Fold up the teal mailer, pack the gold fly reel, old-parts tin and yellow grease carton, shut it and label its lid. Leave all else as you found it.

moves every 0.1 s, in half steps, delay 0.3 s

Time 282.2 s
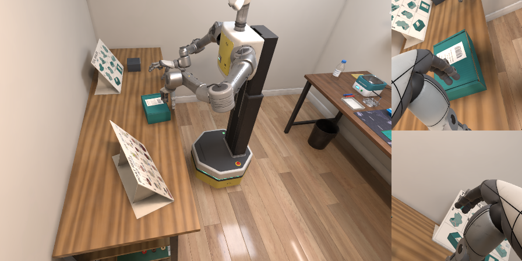C543 R441710618434574485428433485096t509495634i526607635m507607635r489544572e517695716 L474707525509599489557485419085t510500634i526399636m507399635r489457571e537633444

hold
L504498500
R503498501 L504498500
hold
hold
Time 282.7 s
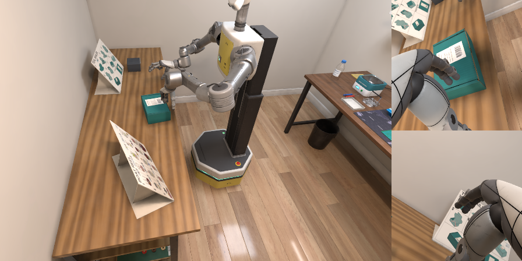C543 R441710618435574485427433485096t509495634i526607635m507607635r489544572e517695715 L474707525510599488557485419085t510500634i526399636m507399635r489457571e537633445

hold
hold
hold
hold
hold
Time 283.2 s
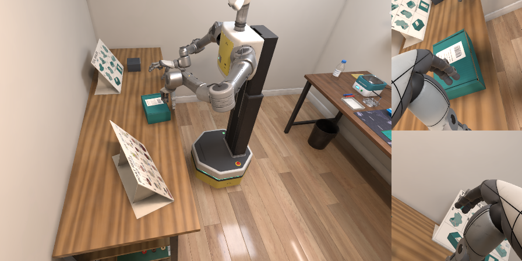C543 R441710618435574485427433485096t509495634i526607635m507607635r489544572e517695716 L474707525510599488557485419085t510500634i526399636m507399635r489457571e538633444

hold
hold
hold
